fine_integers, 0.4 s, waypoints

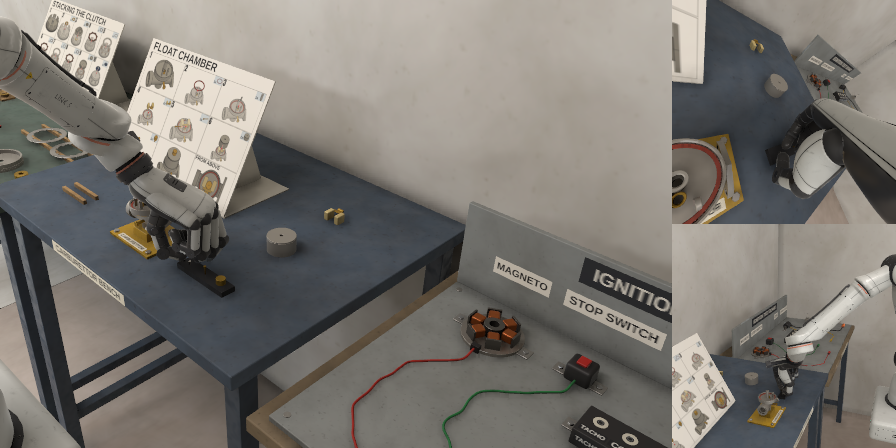R 529 129 17, -8 -6 -99, 66 -75 -1, 0, tips 24 51 154, 26 83 157, 9 62 105, -14 57 94, -30 56 84. Camera -61 -750 717, 64 57 -51, 68 -73 4
52929,12860,1695,29089,10991,-1522,0,2436,5136,15414,2577,8266,15696,919,6182,10534,-1375,5720,9397,-3024,5565,8439

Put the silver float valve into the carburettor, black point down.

52923,12903,1064,29086,10993,-1500,4,2430,5106,15451,2567,8232,15701,913,6196,10562,-1380,5726,9418,-2965,5562,8434
